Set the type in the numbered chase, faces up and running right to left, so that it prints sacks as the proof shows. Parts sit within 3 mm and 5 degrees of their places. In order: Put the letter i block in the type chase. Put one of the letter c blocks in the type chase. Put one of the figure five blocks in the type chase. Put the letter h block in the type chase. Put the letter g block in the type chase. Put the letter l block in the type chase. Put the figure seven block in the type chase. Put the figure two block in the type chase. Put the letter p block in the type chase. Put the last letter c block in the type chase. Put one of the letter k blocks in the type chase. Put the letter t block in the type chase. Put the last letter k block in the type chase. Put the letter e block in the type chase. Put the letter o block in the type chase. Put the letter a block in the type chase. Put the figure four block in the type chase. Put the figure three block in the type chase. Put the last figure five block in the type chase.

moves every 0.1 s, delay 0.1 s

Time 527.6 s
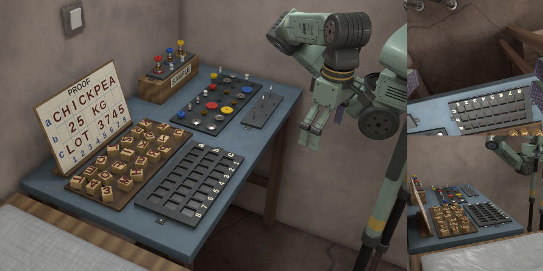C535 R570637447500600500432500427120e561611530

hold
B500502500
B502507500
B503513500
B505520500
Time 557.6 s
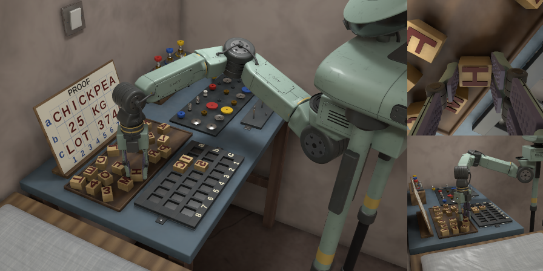C535 R454703493500600500600500507035e528636545

R501482501e503495500
R506481504500502500500e505499504
R513481508500505500500e509504510
R522486513500509500500e519500516
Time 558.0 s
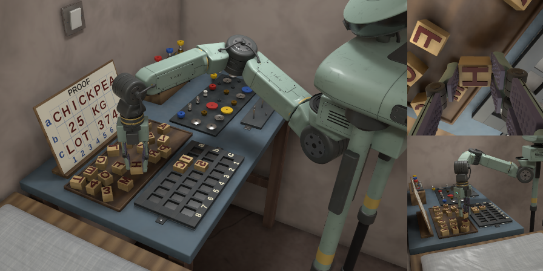C535 R455695494500600500600500506035e530634545

R531491519500512500500e529495520
R539495525500516500500
R545497528500518499500
R547500529500518499500
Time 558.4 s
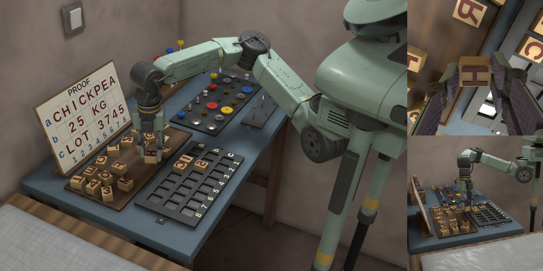C535 R467691501499600500599501489035e542633553

R547501528500518499500
R542503526500517499500e546498516
R536505523500515499500
R526509516500511499500
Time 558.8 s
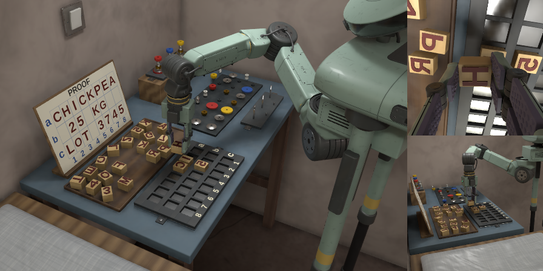C535 R487691512499600500593501464035e563630562

R518513510500507499500
R509515505
R503515502
R500512501
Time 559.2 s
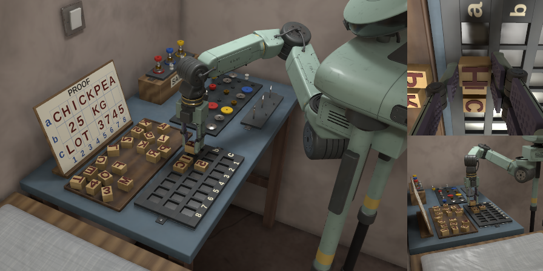C535 R495696517500600500588500453035e572631564

R499508500
R500504500
hold
R500500500
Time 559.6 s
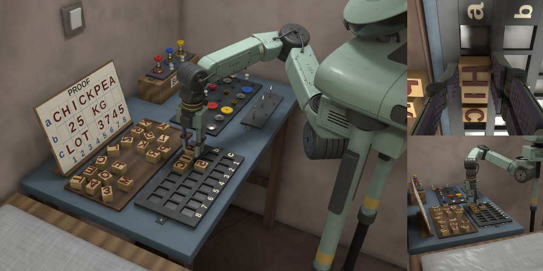C535 R495700518500600500589500454035e572633565

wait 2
R500501500
R500502499500501500500
R500504499
R500506500
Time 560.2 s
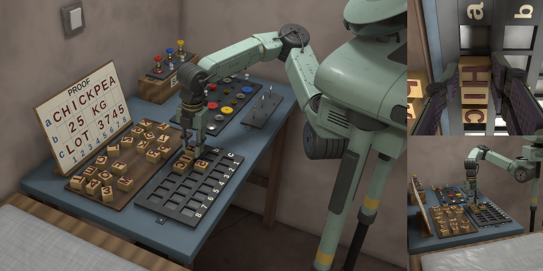C535 R495700517500600500588500453035e572633565

R500506500
R500506500
R500504500
R500503500500500500510
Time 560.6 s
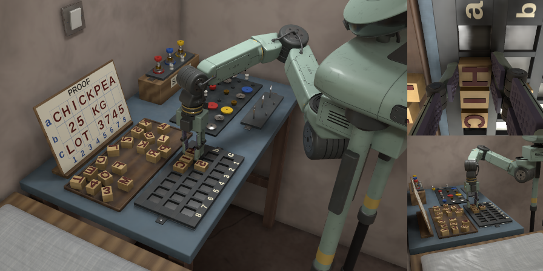C535 R495703517500600500588500453035e571634565

R500501500500500500505
hold
hold
hold
R499497500
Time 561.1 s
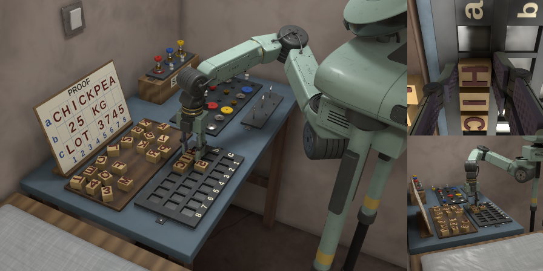C535 R495703517500600500588500453041e571634565

R500493500
R500489500
R499486501500499500500
R493485504500495500500
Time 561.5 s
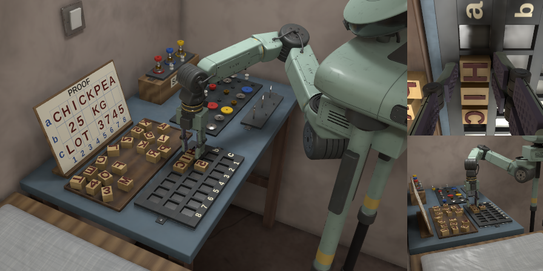C535 R495700517500600500588500453041e572633565

R485485509500489500492
R473489516500481500500
R463492523500473500500
R453497529500466500500e467519498
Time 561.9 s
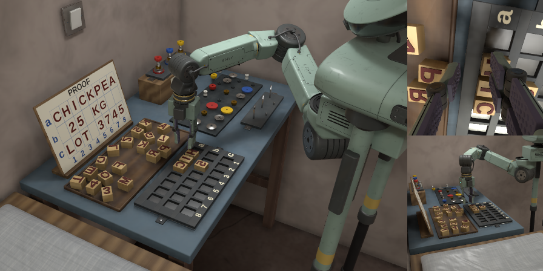C535 R487694522500600500596500472033e568633564

R448500532500463500500e462521495
R450502530500464500500
R457503526501469501500
R468506520501476501500
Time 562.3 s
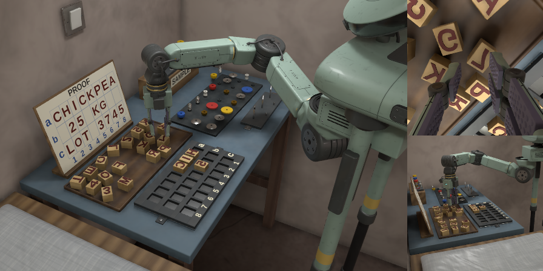C535 R466694535501600499597499523033e554640562

R479507513501485501500
R489505507501492501500
hold
hold
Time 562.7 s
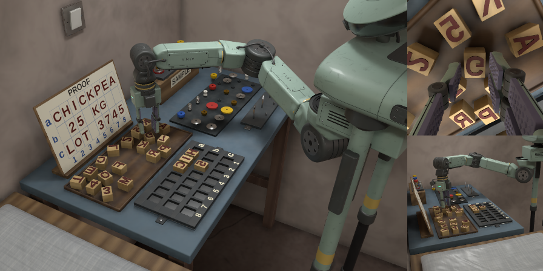C535 R459696540501600500591499541033e546644560

hold
R500505501
R499510501
R499514501
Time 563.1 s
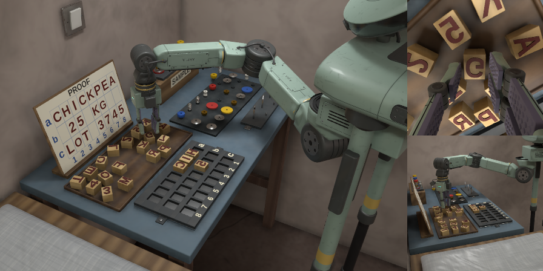C535 R459697540500600500591500541033e546644560

R500514500
R501511500
R500507500500500500489
R500504500
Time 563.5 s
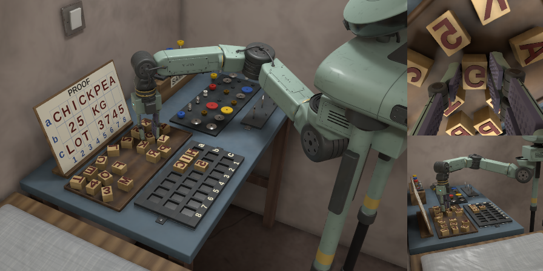C535 R459703540500600500591500541032e547646561

hold
hold
R500500500
R500496500500500500493
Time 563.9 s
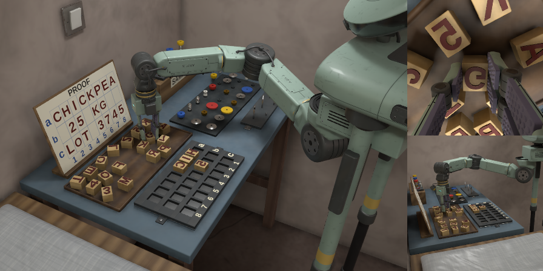C535 R459703540500600500591500541028e547647561

R500490500
R500485500
R500482499500499500500
R502481496500494500500
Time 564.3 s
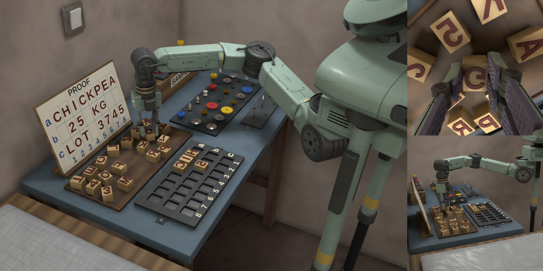C535 R459699540500600500591500541027e547645560

R504480493500488500500
R506485488500478500500
R509491483500469500500
R511496478500461500500
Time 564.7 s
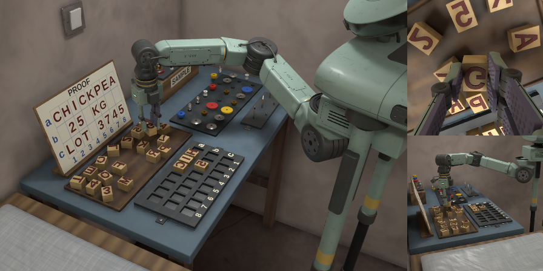C535 R461692536500600500579500562027e547642560

R513497475499456500500
R514499474499454499500e501509503
R514500474500453499500e499509502
R514500474500453500500e498508501
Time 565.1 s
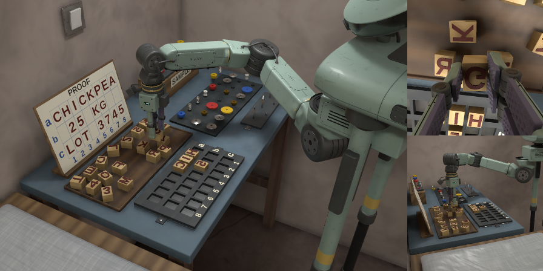C535 R466691526500600500526500597027e548643561

R514500473500453500500
R514500473499453500500e500496499
R514500473499453499500e500492498
R514500474500453499500
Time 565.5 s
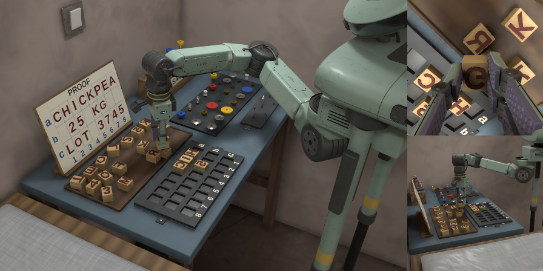C535 R472691515500600500459500591027e548645561

R513500474500453500500
R513500475500454500500e495502498
R514500474499454500500e497492496
R514500473499453499500
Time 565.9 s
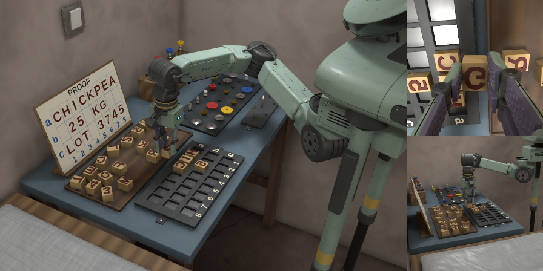C535 R478691504500600501411499545027e547645560

R514500474500453499500
R513500475500453500500
R514500474500453500500e491500495
R514500474500454500500e493493494
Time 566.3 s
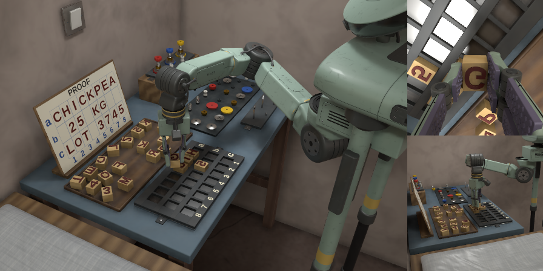C535 R483691493499600500403500477027e544645559

R513501475500455500500e491498494
R512503476499458499500
R511505479499464499500
R508509485500474500500
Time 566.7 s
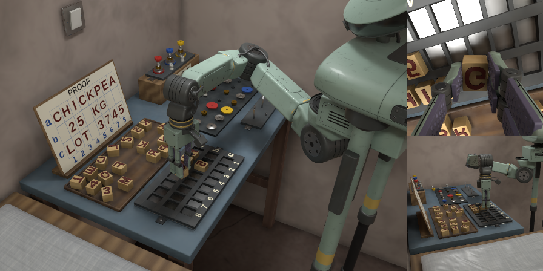C535 R489692482500600500435500424027e539645556

R505512491500482500500
R502514496
R501515498499497500500
R500512500
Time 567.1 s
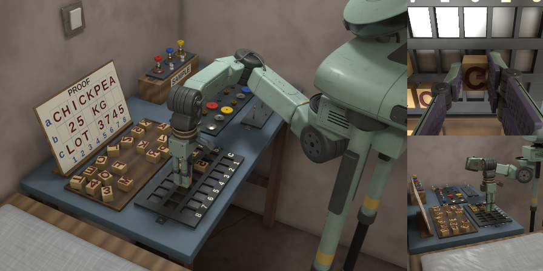C535 R491697479500600500453500412027e536649555

R500509500500500500500
hold
hold
hold
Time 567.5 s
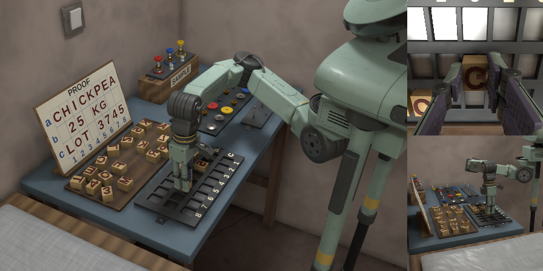C535 R491700478500600500453500412027e536651556

R500501500
R500502500
R500504500
R499505500
R499506500
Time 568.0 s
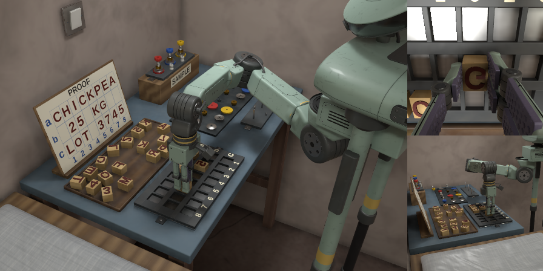C535 R491701478500600500453500412027e536652556

R500506500
R500505500
R500503500500500500510
R500501500500500500505
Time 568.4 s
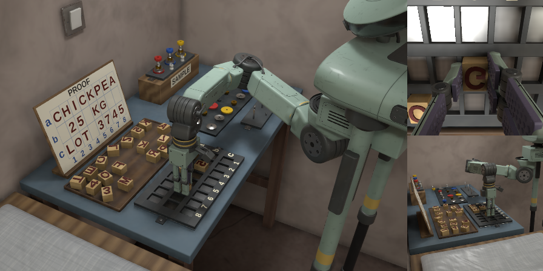C535 R490703478500600500453500412028e536653556

hold
hold
hold
R500497500
R500493500
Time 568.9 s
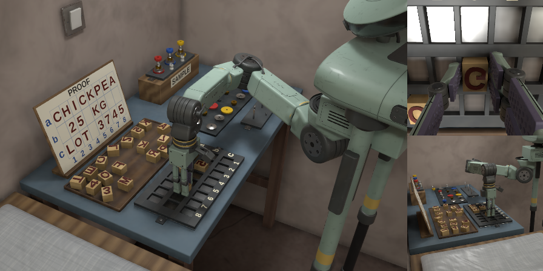C535 R490703478500600500453500412033e536653556

R500489500
R499486501
R494485504500503500500
R488485509500506500514
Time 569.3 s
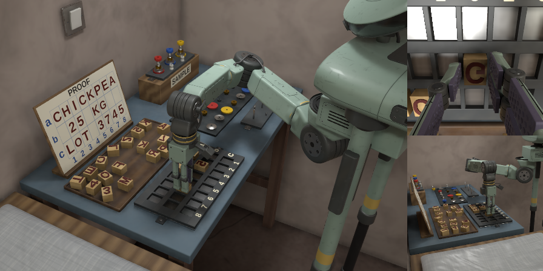C535 R490699479500600500453500412033e536651555

R479489516500510500500
R470493522500514500500
R461496528500517500500
R457498531501519500500
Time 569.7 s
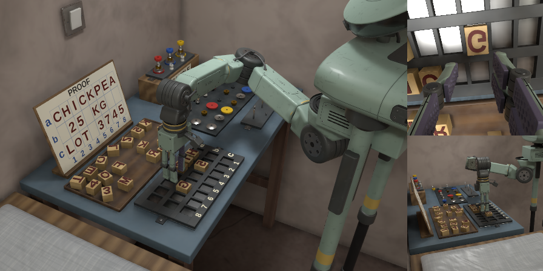C535 R482694485500600499441500419044e537648555

R455500533501520500500
R454500533501521501500
R454500534500522501500
R454500534500521501500
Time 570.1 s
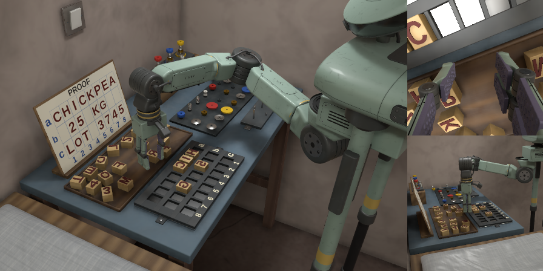C535 R464694498501600500421500439047e534647553

R453501534501521501500
R455501532501520501500
R459502529501519501500
R465504526501517501500
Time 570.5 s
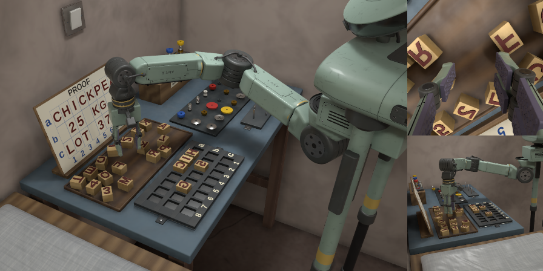C535 R444694513501600499406500466047e527647547

R473506519501512501500
R482507512501508501500
R491505505
R497502502
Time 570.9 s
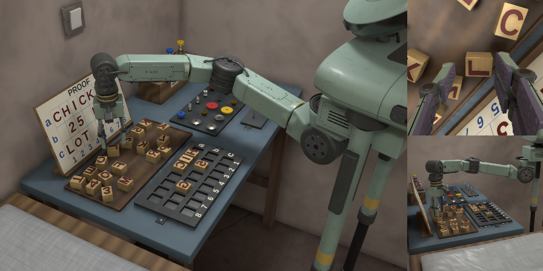C535 R433696521501600500401501484047e520648541

hold
hold
R500504500
R500509500
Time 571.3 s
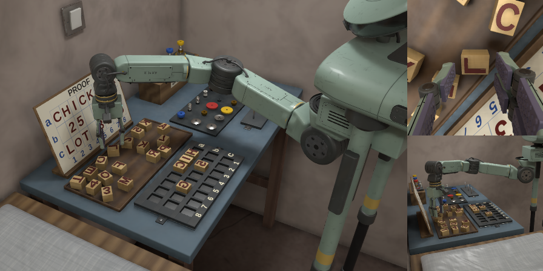C535 R432696522500600500401500485047e520648540

R500514500
R500515500
R500512500
R500507500499500500483
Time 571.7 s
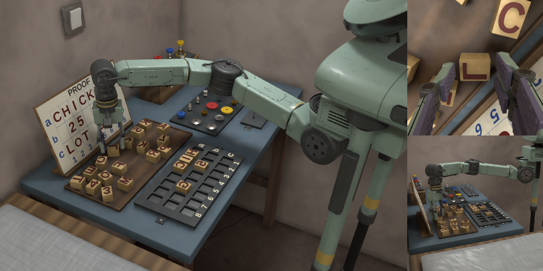C535 R432701522500600501401500485047e520651541

hold
hold
hold
hold
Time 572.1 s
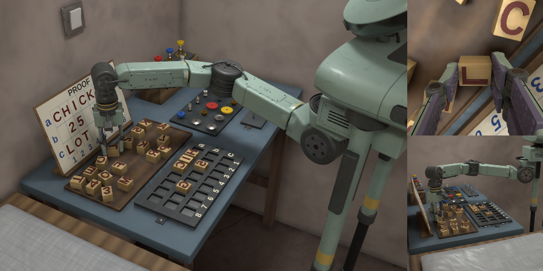C535 R432703522500600500401500485036e520652542

hold
R500499500501500500493
R500495500
R500491500500500500500
R499485500
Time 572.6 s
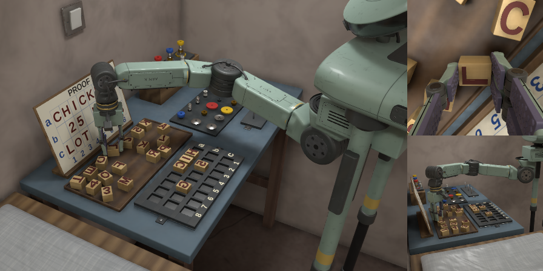C535 R432702522500600501401500485035e520651541

R501483500
R508481499500502500500
R516481499500504500500
R528485498500506500500
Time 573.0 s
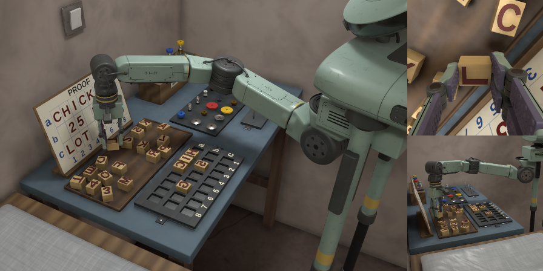C535 R433696522500600500401500486035e521648541

R540490496500508499500
R552495495500510499500
R558497495499511499500
R560499494499512499500e543501529
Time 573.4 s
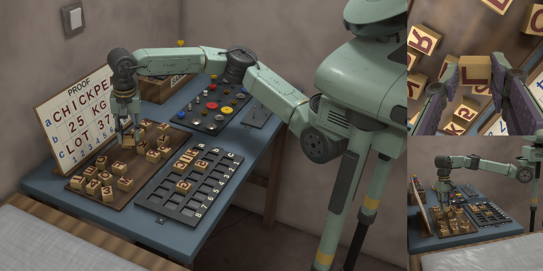C535 R449691520499600501400499497035e533644551

R561500494499513499500
R560501494499512499500
R561500495499512499500
R562500494499512498500
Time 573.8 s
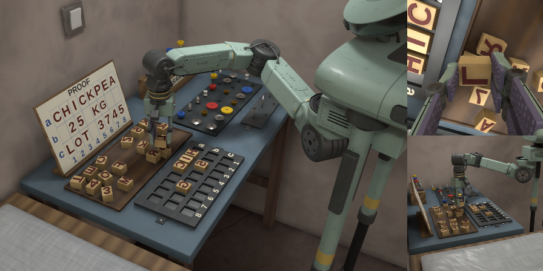C535 R474691518499600501401499514035e552644562

R561500494499513498500
R560501494500512499500
R560501495500512499500
R555503495499511499500
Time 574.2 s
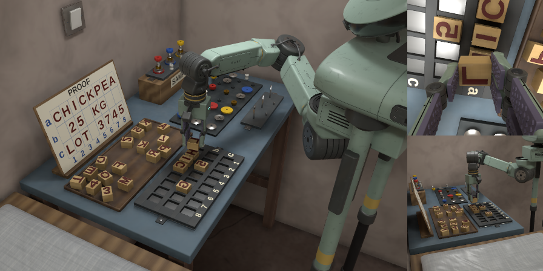C535 R500691515499600501405499532035e572642568

R547505495499510499500
R534509496499507499500
R523513498499505499500
R511515499
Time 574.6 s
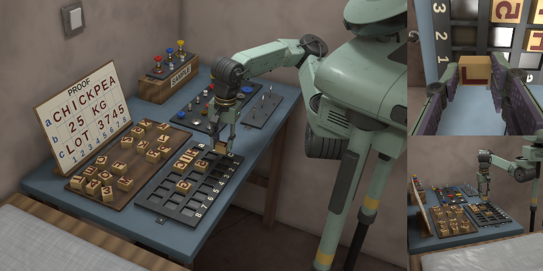C535 R519693513499600501410499545035e590643569

R504514500500501499500
R500511500
R500508500
hold
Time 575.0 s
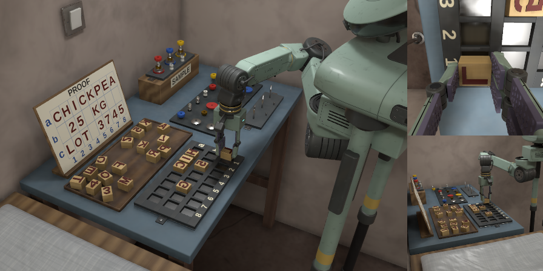C535 R522699513500600500412500547035e592646570

R500501500
hold
hold
R499501499
R499502499500501500500
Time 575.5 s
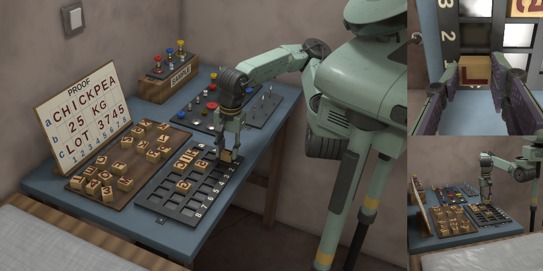C535 R522700513500600500412500547035e592646570

R499504500
R500506500
R500506500
R500506500
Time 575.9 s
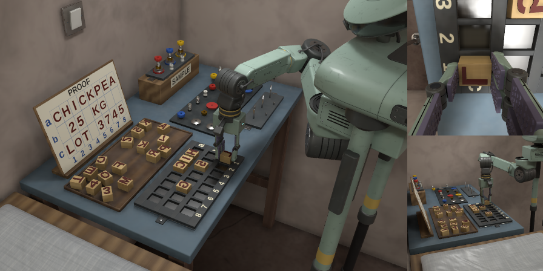C535 R522702512500600500412500547035e591647570

R500505500
R500503500500500500510
R500501500500500500505
hold
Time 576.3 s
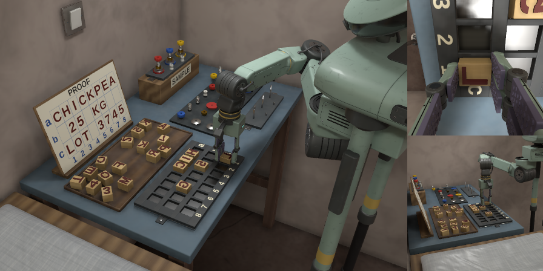C535 R522703512500600500412500547038e591648570

hold
hold
R500497500
R500493500
R500489500
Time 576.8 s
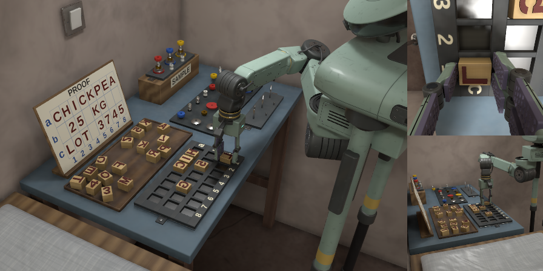C535 R522703512500600500412500547041e591647570

R499486500
R493485503
R484485507500499500500
R472489512
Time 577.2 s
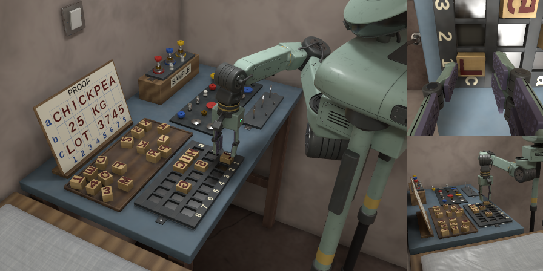C535 R520697513500600500412500547041e591645569

R460493517500499500500
R449497522500499500500
R444499524500498500500
R441500526
